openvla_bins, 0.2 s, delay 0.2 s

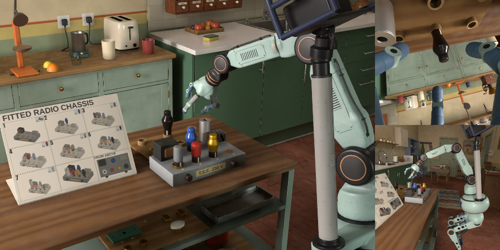R 19 -76 1882, -47 58 66, -87 -41 -26, 81, tips 0 -49 146, 42 24 147, -42 24 146. Base. Camera 854, 0 -92 -39

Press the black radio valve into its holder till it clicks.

127 128 130 127 129 129 145 128 128 128 128 128 128 128 128 128 128 128 128
